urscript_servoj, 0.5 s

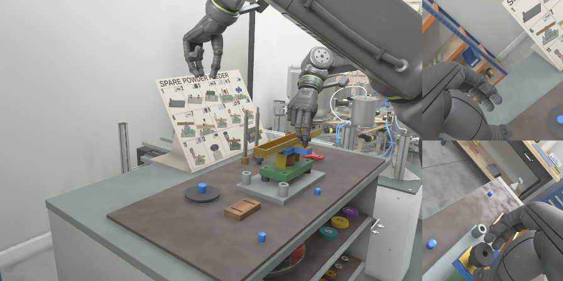R joints 103 54 -105 110 128 -58 -58, 430 -124 151, -1 5 -100, -19 98 5, 31, tips 12 17 104, 20 61 106, 5 61 105, -8 34 54, -17 32 49. L joints 135 40 -113 105 91 -71 64, 534 138 321, 0 0 -100, -100 0 0, 25, tips 13 -21 105, 20 -58 105, 5 -58 105, -8 -34 56, -18 -33 50. Torso joints 718. Base. Camera 29 688 397, 64 -71 -29, -75 -67 0
servoj([1.7933, 0.9467, -1.8286, 1.9225, 2.2400, -1.0180, -1.0120]) # right
rq_move(157) # right
set_thumb([0.012, 0.017, 0.104]) # right
set_index([0.020, 0.061, 0.106]) # right
set_middle([0.005, 0.061, 0.105]) # right
set_ring([-0.008, 0.034, 0.054]) # right
set_little([-0.017, 0.032, 0.049]) # right
servoj([2.3477, 0.6903, -1.9801, 1.8323, 1.5870, -1.2320, 1.1189]) # left
rq_move(177) # left
set_thumb([0.013, -0.021, 0.105]) # left
set_index([0.020, -0.058, 0.105]) # left
set_middle([0.005, -0.058, 0.105]) # left
set_ring([-0.008, -0.034, 0.056]) # left
set_little([-0.018, -0.033, 0.050]) # left
set_torso([0.718])
set_base([0.000, 0.000, 0.0000])

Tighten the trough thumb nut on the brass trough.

servoj([1.8985, 0.6511, -2.0242, 1.6370, 2.5352, -1.4125, -1.7939]) # right
rq_move(155) # right
set_thumb([0.012, 0.018, 0.104]) # right
set_ring([-0.008, 0.033, 0.056]) # right
set_little([-0.018, 0.033, 0.050]) # right
servoj([2.3509, 0.6895, -1.9783, 1.8325, 1.5905, -1.2350, 1.1187]) # left
rq_move(176) # left
set_thumb([0.013, -0.020, 0.104]) # left
set_little([-0.018, -0.033, 0.051]) # left
set_torso([0.717])
